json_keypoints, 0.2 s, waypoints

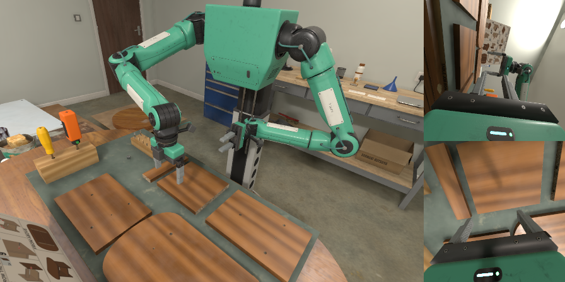R 572 41 284, -1 0 -100, 8 100 0, 102. L 341 104 309, 100 -8 0, 0 1 100, 36. Base. Camera 970 473 772, -71 -47 -53, -59 81 6
{"right": {"points": [573.6, 41.4, 404.0, 566.9, -19.8, 284.3, 577.1, 101.8, 283.7]}, "left": {"points": [221.2, 113.6, 308.0, 340.7, 104.7, 336.4, 341.0, 104.1, 280.7]}, "base": [0.0, 0.0, 0.000]}

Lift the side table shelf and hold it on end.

{"right": {"points": [593.0, 66.3, 381.2, 587.2, 5.6, 261.2, 597.4, 127.2, 261.2]}, "left": {"points": [217.7, 108.3, 256.0, 337.2, 99.2, 284.3, 337.4, 98.7, 228.5]}, "base": [0.0, -0.1, 0.000]}
